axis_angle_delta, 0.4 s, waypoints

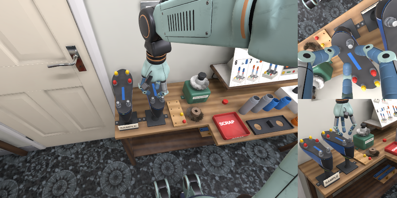R 391 121 256, 0 0 -100, 87 49 0, 33, tips 0 -25 147, 21 12 146, -21 12 146. Base. Head -9 52. Camera 55 198 647, 61 -10 -79, -16 -99 0

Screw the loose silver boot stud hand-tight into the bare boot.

position: -2.2 -1.5 3.4; rotation: -0.01 0.01 1.00 27.9; gripper: 3.4; thumb: 0.0 0.0 0.0; index: 0.1 0.0 0.0; middle: 0.0 0.0 0.0
base: 0.0 0.0 0.0
